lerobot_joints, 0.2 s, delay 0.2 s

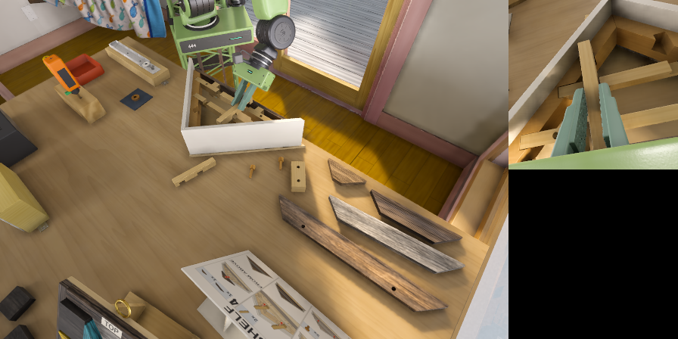R joints -17 34 125 91 -46 151, 774 37 115, 44 -62 -65, -82 -57 0, 17. Torso joints 615. Base. Camera 1398 -25 703, -55 9 -83, 23 97 -5
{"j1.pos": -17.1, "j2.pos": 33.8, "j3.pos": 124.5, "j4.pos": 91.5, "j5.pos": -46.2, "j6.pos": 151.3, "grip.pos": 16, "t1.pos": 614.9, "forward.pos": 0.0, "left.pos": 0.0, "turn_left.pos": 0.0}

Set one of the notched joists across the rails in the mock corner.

{"j1.pos": -17.0, "j2.pos": 34.1, "j3.pos": 124.6, "j4.pos": 91.1, "j5.pos": -46.0, "j6.pos": 151.7, "grip.pos": 8, "t1.pos": 614.9, "forward.pos": 0.1, "left.pos": 0.0, "turn_left.pos": 0.0}
